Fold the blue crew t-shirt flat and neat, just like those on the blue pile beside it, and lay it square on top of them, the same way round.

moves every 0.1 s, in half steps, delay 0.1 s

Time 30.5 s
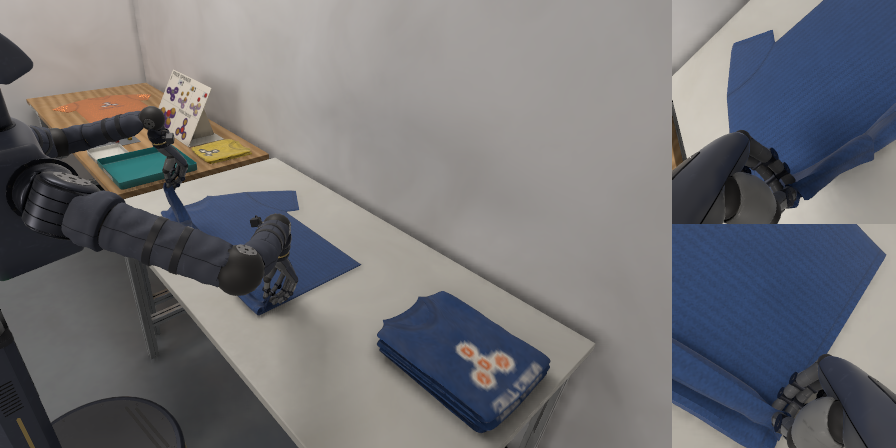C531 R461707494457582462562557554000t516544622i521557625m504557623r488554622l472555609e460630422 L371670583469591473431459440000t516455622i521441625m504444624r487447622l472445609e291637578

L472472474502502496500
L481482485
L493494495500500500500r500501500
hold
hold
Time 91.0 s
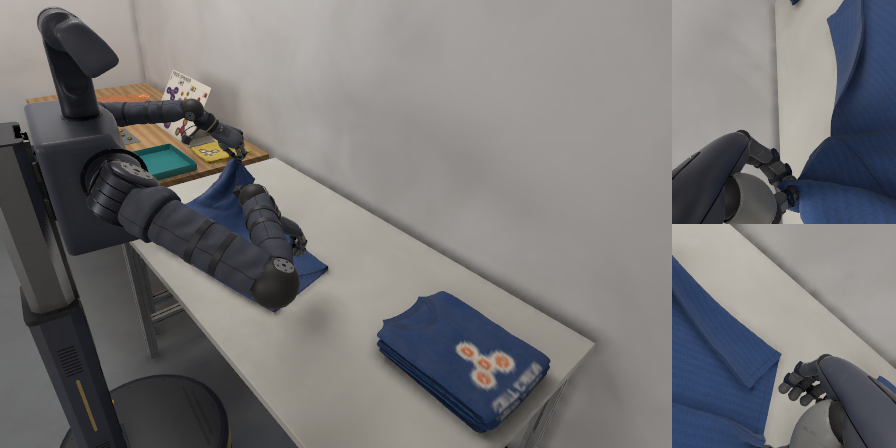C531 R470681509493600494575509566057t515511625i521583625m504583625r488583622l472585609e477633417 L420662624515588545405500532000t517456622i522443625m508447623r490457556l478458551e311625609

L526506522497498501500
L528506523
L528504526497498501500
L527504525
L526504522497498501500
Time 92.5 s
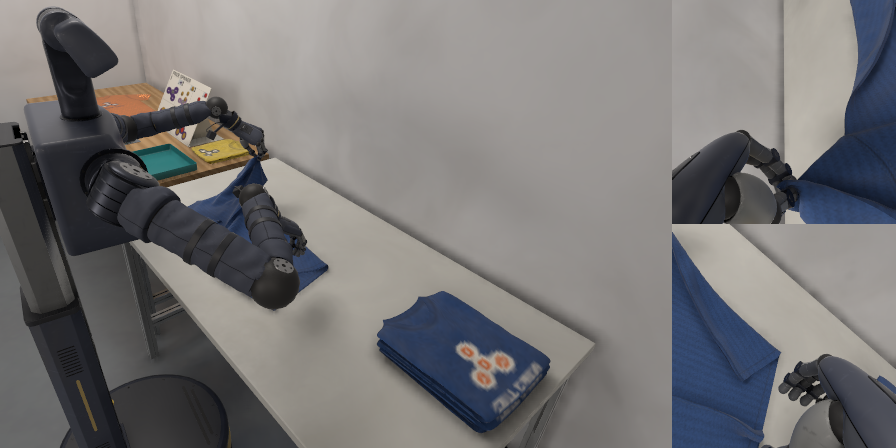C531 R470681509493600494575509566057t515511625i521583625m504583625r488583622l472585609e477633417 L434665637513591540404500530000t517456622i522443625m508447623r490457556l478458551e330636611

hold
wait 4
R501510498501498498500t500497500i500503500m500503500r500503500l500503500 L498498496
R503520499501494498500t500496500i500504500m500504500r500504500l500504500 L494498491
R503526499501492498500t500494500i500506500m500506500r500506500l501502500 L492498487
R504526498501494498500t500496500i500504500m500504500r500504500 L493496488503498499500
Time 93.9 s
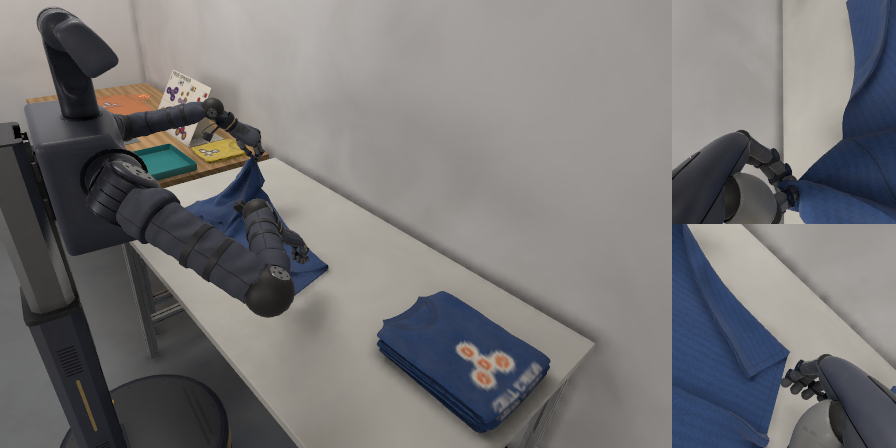C531 R471690509496600496569506572078t515500625i521593626m504593626r487594622l472594607e474636414 L432665633512590542404500529000t517456622i522443625m508447623r490457556l478458551e327635610

R504526498501492498500t500495500i500505500m500505500 L493498488503500499500
R503526499501492498500t500494499m500507499r500506499l499506497 L492498490
R503524499503494499500i500504499r500505499l499506497 L493498488
R503524499503494499500t500495499i500506499m500506500r500506500l499506497 L493496488
R504526498501494498500l499506497 L493496488
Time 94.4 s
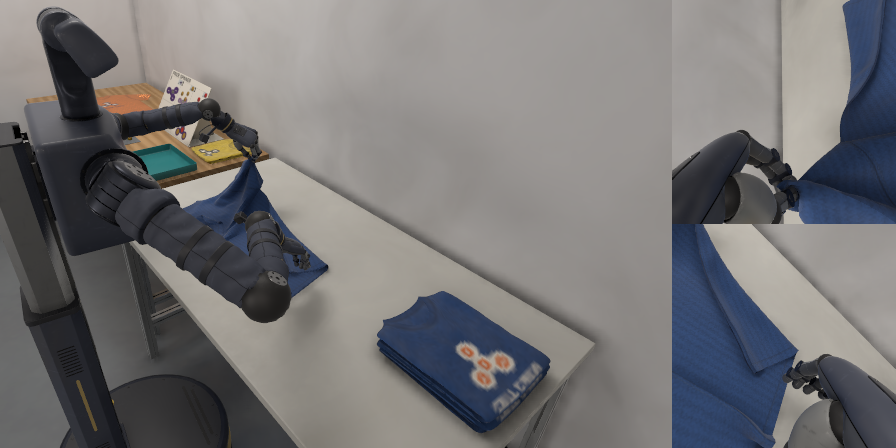C531 R472697509497600497564504577095t515492624i521601625m504602625r487603621l473598606e473638412 L430664630513590543404500529000t517456622i522443625m508447623r490457556l478458551e324634610

R501524498501496498500l499505497 L493498488503500499500
R500522500 L493498488
R500522500l500502499 L493498488
R498524499e498504503 L492498490
R500524500 L493498488
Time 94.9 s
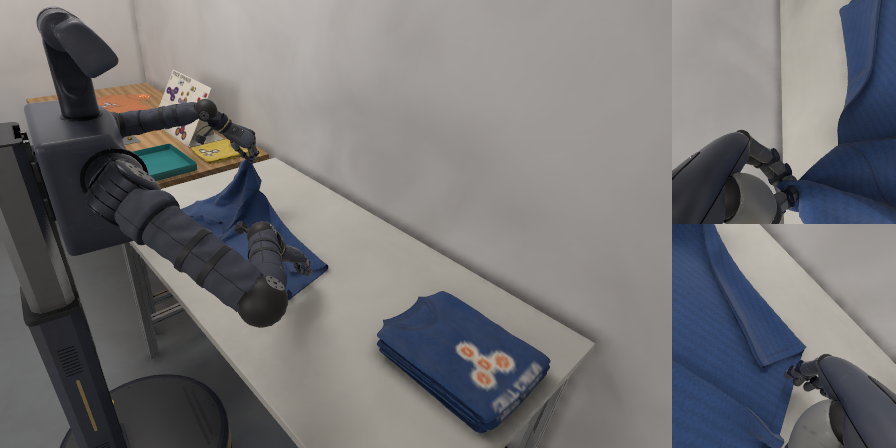C531 R473704509498600497562503579096t515488623i521606624m504606625r487607622l472602604e471640412 L428663627513589544404500529000t517456622i522443625m508447623r490457556l478458551e322633610

R502522501 L493498488501500498500
R498524499 L493498488
R500522500 L493498488502500501500
R500512500
hold
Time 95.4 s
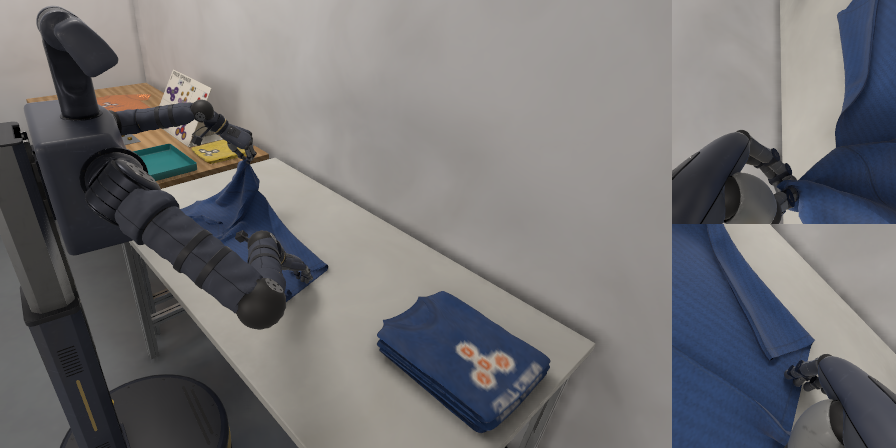C531 R473710509498600497562503579096t515488623i521606624m504606625r487606622l472604602e471642412 L426663624513588545404500529000t517456622i522443625m508447623r490457556l478458551e319632610

hold
R500500500
L498498499
hold
hold
hold
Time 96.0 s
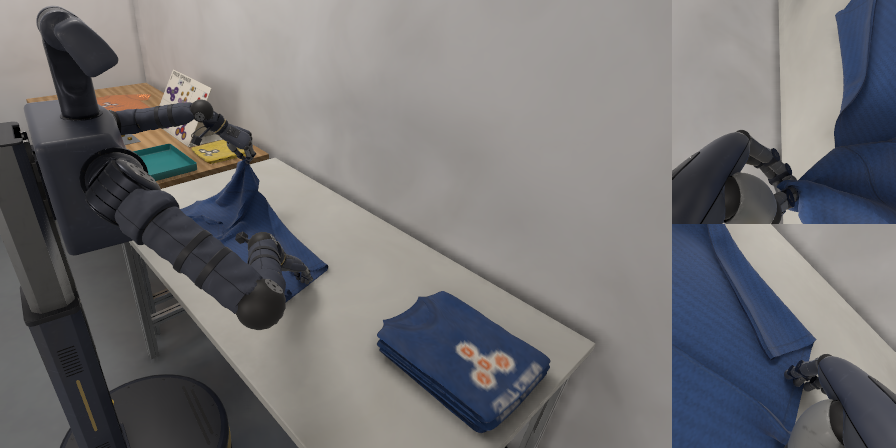C531 R473711509498600497562503579096t515488623i521606624m504606625r487606622l472604602e470642413 L426663623513588545404499529000t517456622i522443625m508447623r490457556l478458551e319632610

R500502500
L500500500
R498502499
hold
R500502500
hold
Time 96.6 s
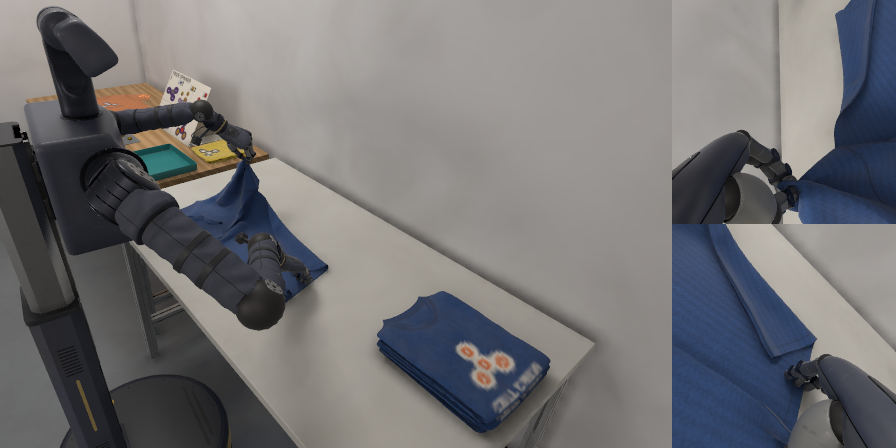C531 R473711509498600497562503579096t515488623i521606624m504606625r487606622l472604602e470642413 L426663624513588545404499529000t517456622i522443625m508447623r490457556l478458551e319632610

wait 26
R500502500
R499502497
R497502493
R496502488500502500500
R494502484499504502500
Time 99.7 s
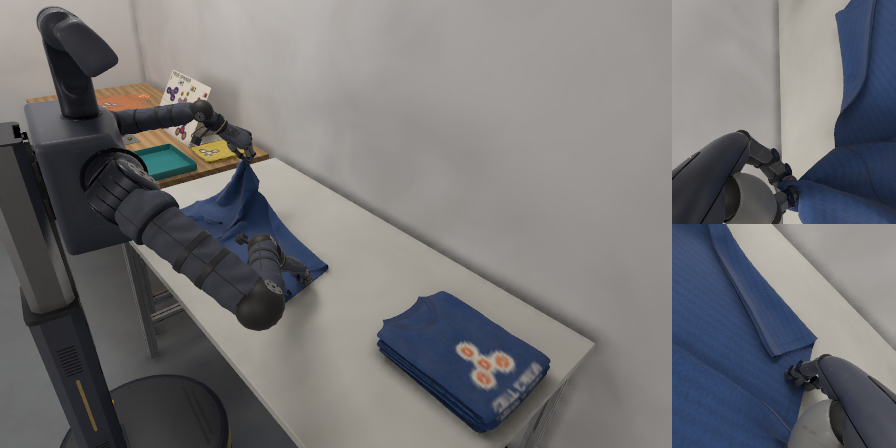C531 R472711508498600497562503579096t515488623i521606624m504607625r487606622l472604602e470642412 L426663624513588545404499529000t517456622i522443625m508447623r490457556l478458551e319632610

R493502481499506502500
R493502481500506500500
R493504481500506500500
R492504483499506502500m500498500
R492502483499506502500
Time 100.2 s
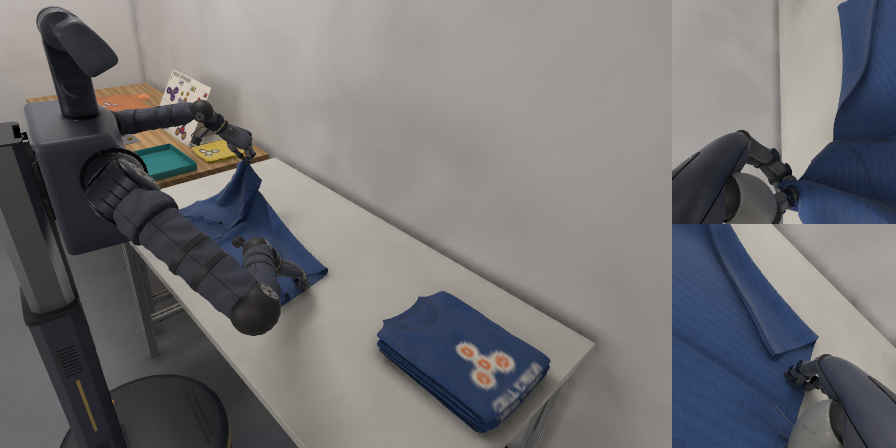C531 R471712504498600498565503576096t515488623i521606624m504608625r487607622l472604602e468642408 L426663624513588545404499529000t517456622i522443625m508447623r490457556l478458551e319632610

R493504481
R494504479500506500500m499497501
R493504481499506502500
R493504481499506502500
R493504481497506501500m500496501
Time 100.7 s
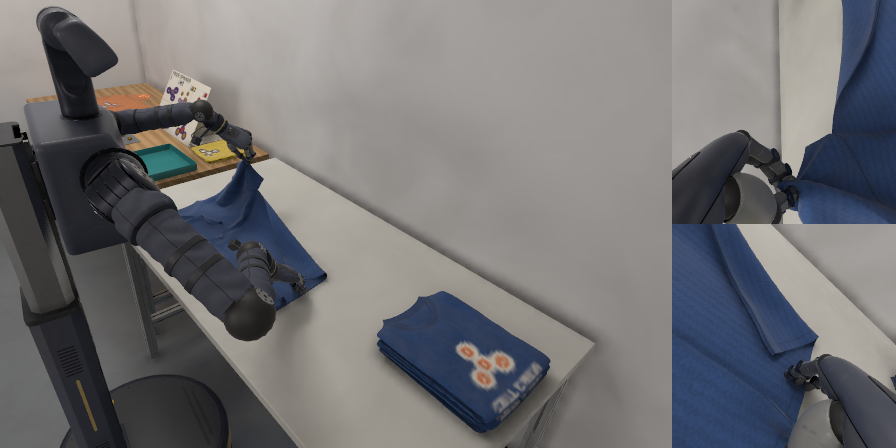C531 R469712499498600498569503572096t515488623i521606624m504608625r487607622l472605602e467641405 L426663623513588545404499529000t517456622i522443625m508447623r490457556l478458551e319632610

R493504481497506501500
R493504481499506502500m500495501
R494504479499506502500
R494504479499506502500m499495502
R493504481499506502500
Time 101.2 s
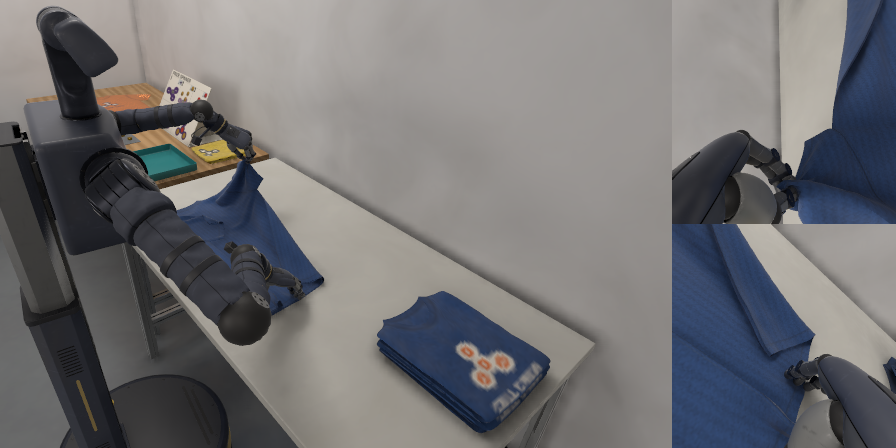C531 R467712494499600498573502569096t515488623i521606624m505607625r487607622l472605602e465641401 L426663624513588545404499529000t517456622i522443625m508447623r490457556l478458551e319632610

R493504481499506502500
R493504481498506503500
R496504485
hold
R501506496
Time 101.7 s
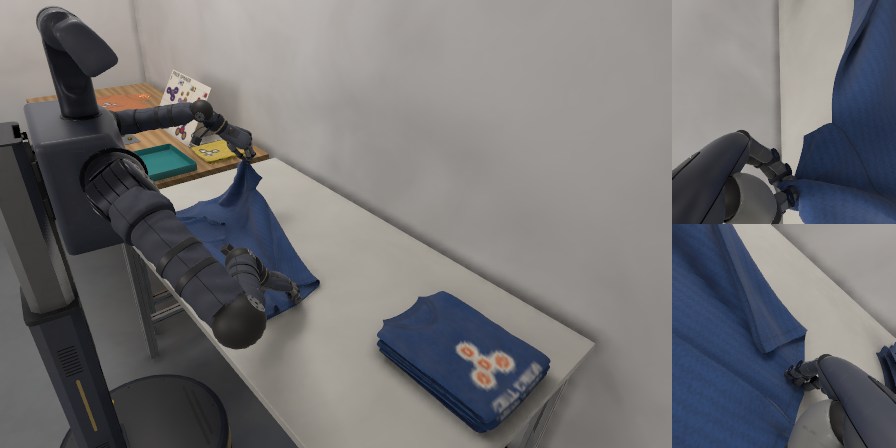C531 R466711490498600499576502565096t515488623i521606624m504606626r487607622l472605602e463640398 L426663624513588545404499529000t517456622i522443625m508447623r490457556l478458551e319632610

Rm498497500
hold
hold
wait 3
Rm499498501
hold
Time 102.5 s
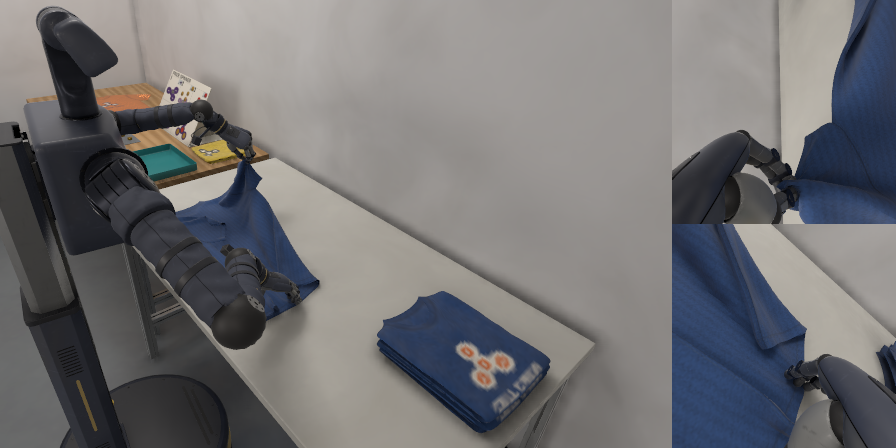C531 R466712490498600498576503565096t515488623i521606624m504606625r487607622l472605602e463639398 L426663624513588545404499529000t517456622i522443625m508447623r490457556l478458551e319632610

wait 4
Rm500498500
hold
Rm500499500
hold
hold
hold
Rm499498501
hold
hold
Rm499498501
hold
hold
Rm499498501
hold
hold
L498498484502500497500
L496498471504500498500
L493498464506500499500
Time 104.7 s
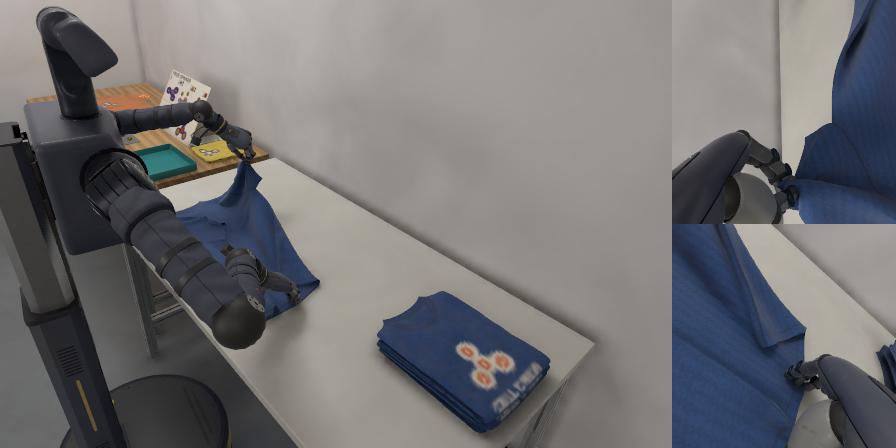C531 R466712490498600498576503565096t515488623i521606624m504606625r487607622l472605602e463639398 L426663622514588545404500529000t517456622i522443625m508447623r490457556l478458551e319632610

L493500464506500499500
L485512468506500499500
L476526472506500499500
L473532472504500498500
L473532472504500498500
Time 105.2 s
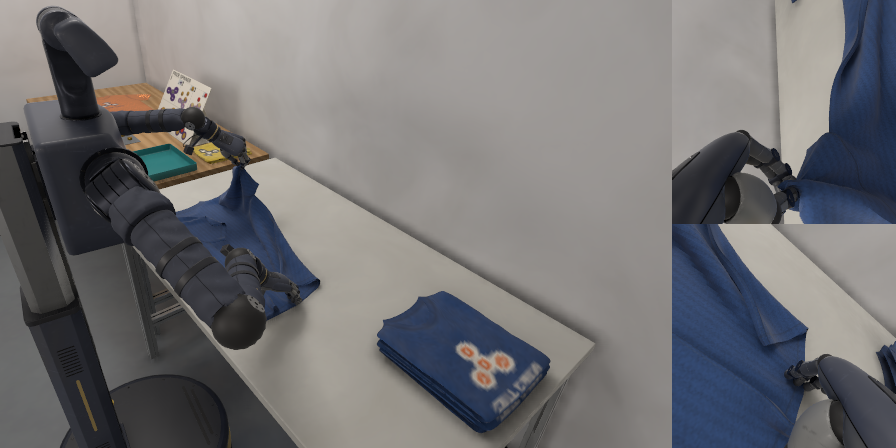C531 R466712490498600499576502565096t515488623i521606624m504606625r487607622l472605602e463639398 L422665614515585550404500529000t517456622i522443625m508447623r490457556l478458551e314631608

L474532473506500499500
L474532473507500497500
L473532472507500497500
L473532472506500499500
L473532472506500499500
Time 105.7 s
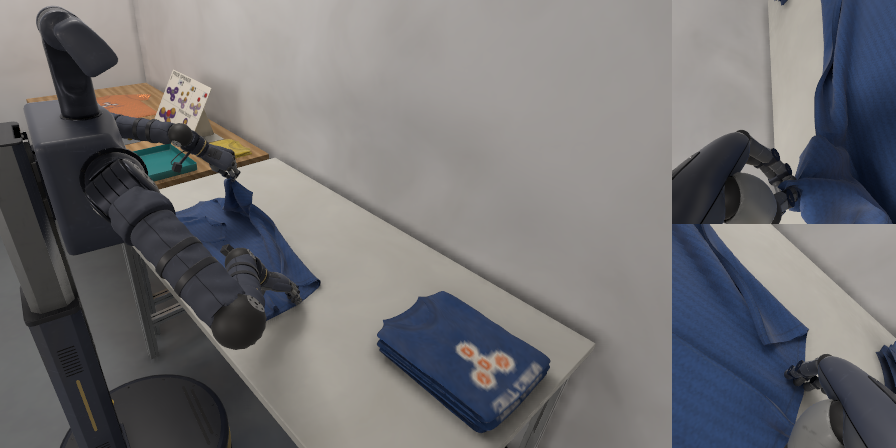C531 R466712490498600499576502565096t515488623i521606624m504607625r487607622l472605602e463639398 L415674606517582554404501529000t517456622i522443625m508447623r490457556l478458551e306629606

L474532473506500499500
L473532472506500499500
L474530473506500499500
L484518484
L496506495
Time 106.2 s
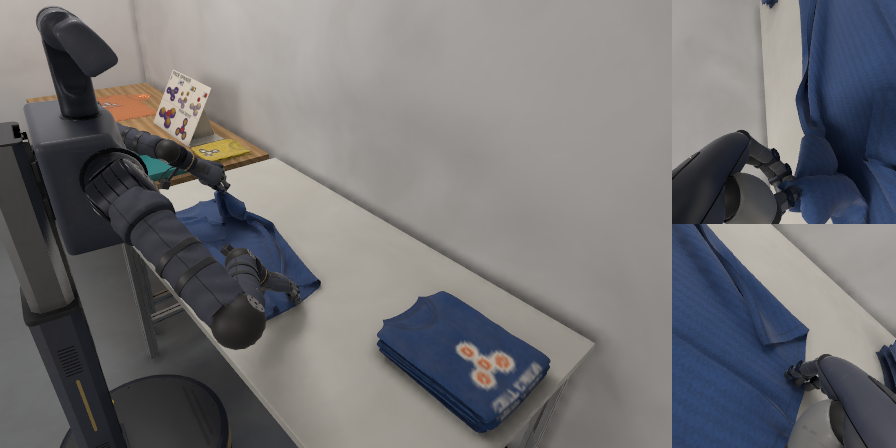C531 R466712490498600498576502565096t515488623i521606624m504607625r487607622l472605602e463639398 L407682599518579559404501529000t517456622i522443625m508447623r490457556l478458551e301629603

hold
Rm499497500
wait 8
Rm499498501
hold
hold
Rm500498501
hold
hold
hold
Rm499499501
hold
hold
hold
hold
hold
Rm500499501
hold
hold
Rm500499500
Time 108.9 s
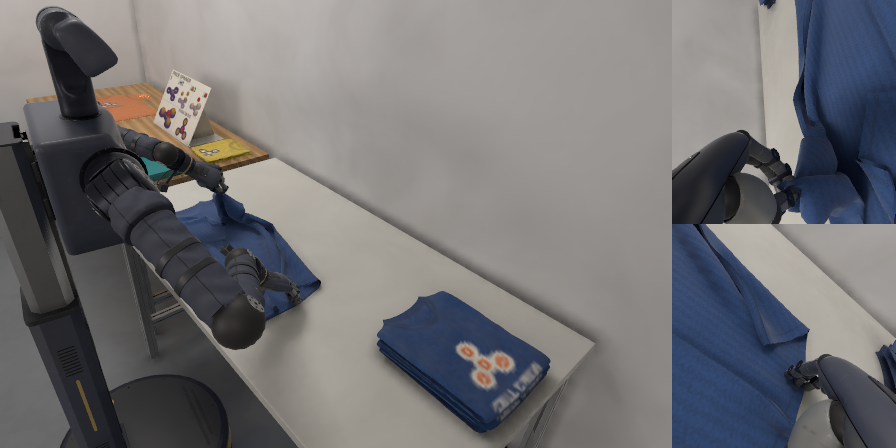C531 R466712490498600498576502565096t515488623i521606624m504606625r487607622l472605602e463639398 L407683599518579559404500529000t517456622i522443625m508447623r490457556l478458551e300629602

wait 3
R503488507499504502500t500502501i500498501m499496500r500498500l500498501
R506470513498508503500t500504501i500495501m500495500r500496500l500497502
R507460519498508503500t500508502i500494502m500499500r500493500l500495503
R507462519497508501500t500514503i499493502m500500501
R506476521498510499500t500503500i500497500m500497500r500498500l500499500
